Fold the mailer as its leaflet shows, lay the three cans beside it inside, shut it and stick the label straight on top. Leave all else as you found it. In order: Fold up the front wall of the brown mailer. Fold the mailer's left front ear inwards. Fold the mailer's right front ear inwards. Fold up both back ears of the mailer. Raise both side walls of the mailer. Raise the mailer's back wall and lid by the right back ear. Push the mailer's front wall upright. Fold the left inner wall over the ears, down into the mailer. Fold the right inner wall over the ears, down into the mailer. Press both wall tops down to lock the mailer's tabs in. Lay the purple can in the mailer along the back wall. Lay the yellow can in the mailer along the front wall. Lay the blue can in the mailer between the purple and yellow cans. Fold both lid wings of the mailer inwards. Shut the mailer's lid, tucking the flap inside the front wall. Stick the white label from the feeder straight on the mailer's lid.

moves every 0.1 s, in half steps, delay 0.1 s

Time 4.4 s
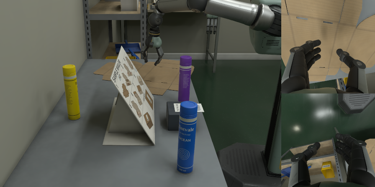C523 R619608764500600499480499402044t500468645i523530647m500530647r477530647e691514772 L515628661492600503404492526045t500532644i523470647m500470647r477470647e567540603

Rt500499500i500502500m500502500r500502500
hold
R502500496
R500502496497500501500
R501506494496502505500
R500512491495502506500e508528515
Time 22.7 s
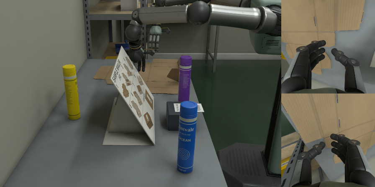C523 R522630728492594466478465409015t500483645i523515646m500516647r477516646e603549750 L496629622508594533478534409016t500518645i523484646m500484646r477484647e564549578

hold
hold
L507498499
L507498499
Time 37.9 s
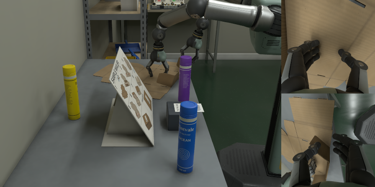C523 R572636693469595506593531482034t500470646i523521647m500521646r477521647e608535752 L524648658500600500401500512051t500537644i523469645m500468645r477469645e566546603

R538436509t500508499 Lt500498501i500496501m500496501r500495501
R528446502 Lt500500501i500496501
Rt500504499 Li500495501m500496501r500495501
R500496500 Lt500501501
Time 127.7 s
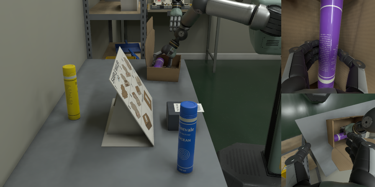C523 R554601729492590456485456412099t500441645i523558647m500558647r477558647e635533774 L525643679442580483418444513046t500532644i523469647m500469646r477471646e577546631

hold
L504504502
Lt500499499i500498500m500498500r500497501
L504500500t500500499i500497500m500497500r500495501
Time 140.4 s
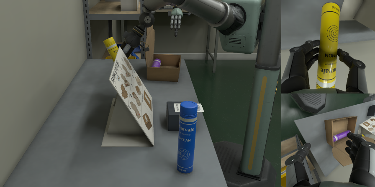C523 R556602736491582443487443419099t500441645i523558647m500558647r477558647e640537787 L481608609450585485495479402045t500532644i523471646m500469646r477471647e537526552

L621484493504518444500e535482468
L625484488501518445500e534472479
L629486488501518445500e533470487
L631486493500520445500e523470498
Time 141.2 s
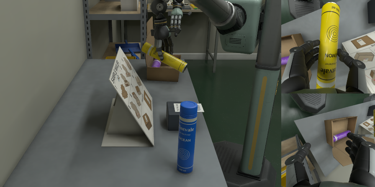C523 R556601736491582444487443419099t500441645i523558647m500558647r477558647e639537787 L534604609519597488449499414045t500532644i523471646m500469646r477471647e543514554

L561510610493568468500e445450669
L538514626497570474500e453462693
L523518635498570477500e472478706
L512520638498570477500e492494709
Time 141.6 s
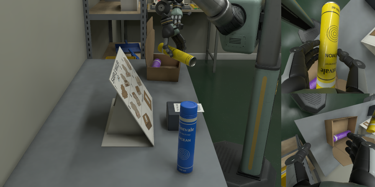C523 R556602737491582443487443419099t500441645i523558647m500558647r477558647e639537787 L546607633529591469414509449045t500532644i523471646m500469646r477471647e534505593

L506522638499566478500e513506701
L501526633501560478500e535516689
L497532627501558478500e553528678
L495540608500550480500e558538653
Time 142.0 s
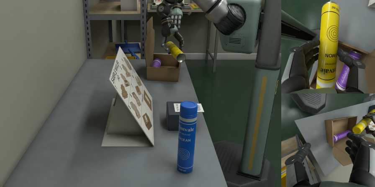C523 R556602737491582443487443419099t500441645i523558647m500558647r477558647e640537787 L546612661524585454403524493045t500532644i523471646m500469646r477471647e541508634

L496546580502536487500e545544616
L498540546502522492500e519542567
L499522517
hold
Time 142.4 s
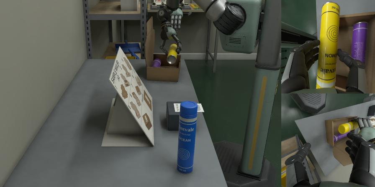C523 R556602737491582443487443419099t500441645i523558647m500558647r477558647e639537787 L545621677520583448407533516045t500532644i523471646m500469646r477471647e547516651

hold
hold
hold
hold
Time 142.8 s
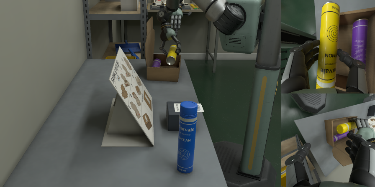C523 R556602737491582443487443419099t500441645i523558647m500558647r477558647e640537787 L545621677520583449407533516045t500532644i523471646m500469646r477471647e547516651

L500498496
L498498495
hold
hold
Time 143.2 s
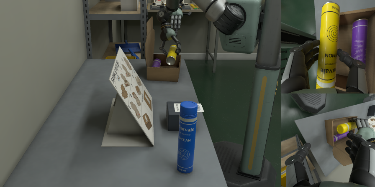C523 R556602737491582443487443419099t500441645i523558647m500558647r477558647e640537787 L545621677520583449407533516045t500532644i523471646m500469646r477471647e547516651

hold
L500520500
L499544502
L500562500
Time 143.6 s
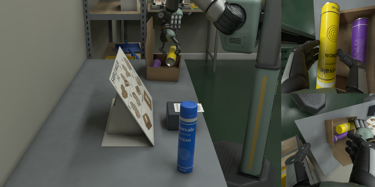C523 R556602737491582443487443419099t500441645i523558647m500558647r477558647e640537787 L545626677520583449407533516045t500532644i523471646m500469646r477471647e545519652

L501566498
L502558496e475558510
L502548496
L502538496
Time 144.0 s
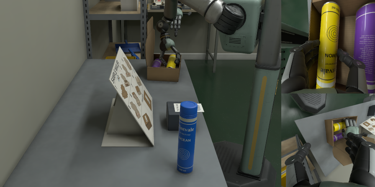C523 R556602737491582443487443419099t500441645i523558647m500558647r477558647e640537787 L544639677521583449407533516045t500532644i523471646m500469646r477471647e540531654

L501530498
L501516498
hold
hold
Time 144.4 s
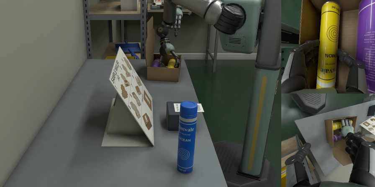C523 R556602737491582443487443419099t500441645i523558647m500558647r477558647e640537787 L544644677520583449407533516045t500532644i523471646m500469646r477471647e540534655

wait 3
L502498496
L502498496502500501500
hold
hold
R491496524508514497500 L502498496500500500500t500475492i500514496m500515497r500514496
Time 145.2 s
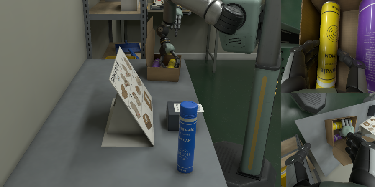C523 R556602737491582443487443419099t500441645i523558647m500558647r477558647e640537787 L544644677520584449407532516045t500532644i523471646m500469646r477471647e540534655

R479496554516528494500 L502496496t500491498i500505499m500505499r500505499
R474496565520536494500 Lt500501500i500499500m500499500r500499500
R474498559520538494500 L501494498
R485498533512524497500 Li500499500m500499500r500499500
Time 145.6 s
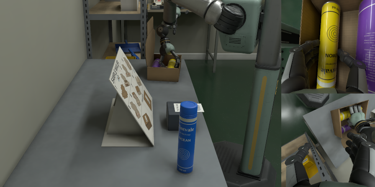C523 R550602750482589458464454419099t500441645i523558647m500558647r477558647e639535787 L544643677520583449407532516049t500535645i523470646m500468646r477470647e540534655

L501494498t500499500i500499500m500499500r500499500
L502486496t500502500i500497500m500497500r500497500
L504472497t500506500i500492500m500493500r500491500
L504454497t500511500i500489500m500490500r500486499
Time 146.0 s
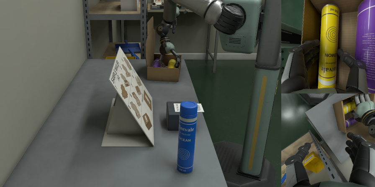C523 R550602752481590460461456419099t500441645i523558647m500558647r477558647e639535787 L544640677520584449407532516053t500536645i523467646m500465646r477468647e540531654

L504436497t500513500i500487500m500489500r500480499
R501498498 L502418496t500512500i500488500m500488500r500478498
L499410493501498503500t500509500i500490500m500490500r500488499
L494430471504486511500m500494500r500497500
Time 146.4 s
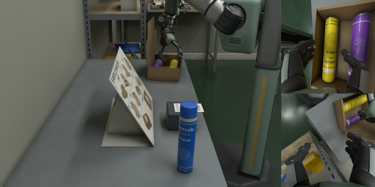C523 R550602752481590460462456419099t500441645i523558647m500558647r477558647e639535787 L544624677519584450406531516079t500549645i523453647m500452647r477447646e543520650

L487458443508472519500r500502501e466456409
L478474410516460527500r500503501e451458364
L474478386520450534500i500499500e451464328
L474480377520444532500e463480312
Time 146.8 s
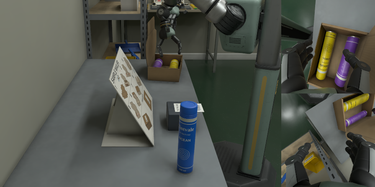C523 R549602752481590460462456419099t500441645i523558647m500558647r477558647e639535787 L540617660514592464401512490084t500551645i523450647m500450647r477449646e533510620

L472482372521440530500e481494301
L469484373520438527500e502510300
L467486369521436525500e522526294
L466488371520440518500e541546305
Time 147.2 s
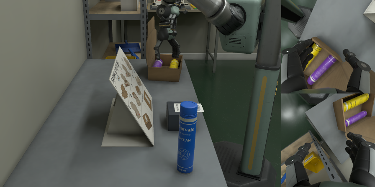C523 R550602752481590460462456419099t500441645i523558647m500558647r477558647e639535787 L534614636507598483412498452084t500552645i523450647m500450647r477449647e532510586

L463492376517446515500e552570319
L466496393515452511500e554582353
L474498419512462508500e548572399
R502498501 L485498453505478503500e526548446
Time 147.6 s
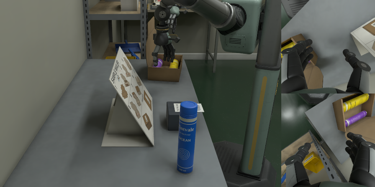C523 R549601751481590460462456419099t500441645i523558647m500558647r477558647e639535787 L525613610500600500440500420084t500552645i523450647m500450647r477449647e545529541

L495498482500492500500e507514486
Le496498503
hold
L503498499499500502500
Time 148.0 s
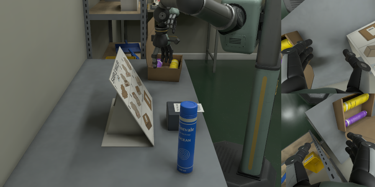C523 R549602752481590460462456419099t500441645i523558647m500558647r477558647e639535787 L525613608500600500443500418084t500552645i523450647m500450647r477449647e546532539

hold
hold
hold
L502498501
L501498503
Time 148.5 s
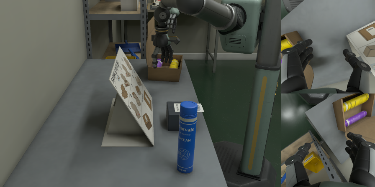C523 R549601751481590460462456419099t500441645i523558647m500558647r477558647e639535787 L525613608500600500443500418084t500552645i523450647m500450647r477449647e546532539

hold
hold
hold
B495498506
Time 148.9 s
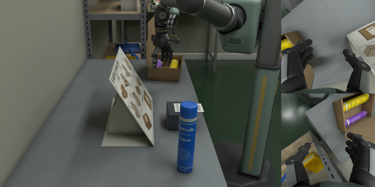C523 R549601751481590460462456419099t500441645i523558647m500558647r477558647e639535787 L524613608500600500443500418084t500552645i523450647m500450647r477449647e546531539

B485492521
B473484539
B463478554
B458475560
